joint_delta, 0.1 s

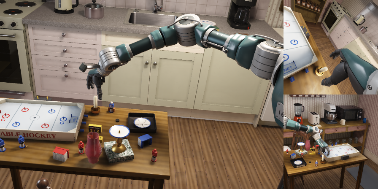R joints 92 74 -115 70 -122 62 -89, 507 -640 114, 1 0 -100, 19 -98 1, 84, tips 15 -3 124, 24 96 125, 6 96 125, -10 40 66, -21 39 59. Torso joints 602. Camera 743 473 770, -33 -80 -50, -94 34 7

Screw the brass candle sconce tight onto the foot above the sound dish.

R479490497489500482514482t500511500i500488500m500488500r500500500l500500500
